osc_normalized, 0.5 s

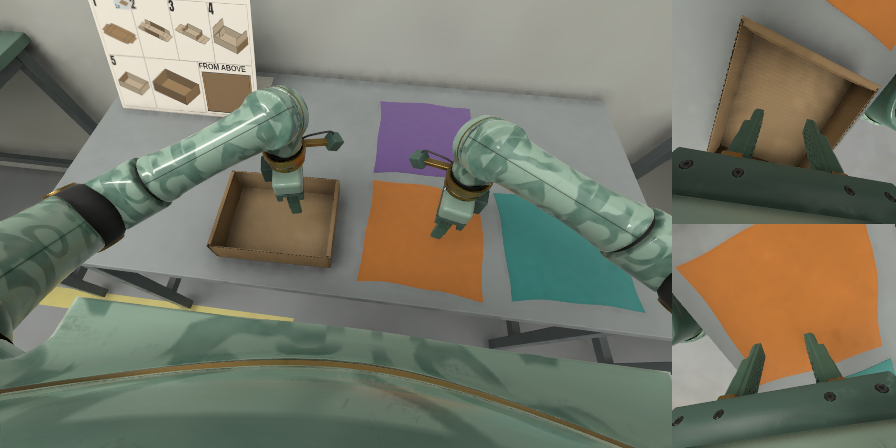R 404 -168 887, -2 -1 -100, 97 -25 -2, 48. L 420 128 900, 1 -1 -100, -98 -21 -1, 48. Base. Head 7 63. Camera 112 9 1400, 45 5 -89, 12 -99 0

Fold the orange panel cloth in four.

[0.000, -0.002, 0.000, 0.000, 0.000, 0.000, 0.12, 0.000, -0.002, 0.000, 0.000, 0.000, 0.000, 0.12, 0.023, -0.689, 0.000, 0.000, 0.000]
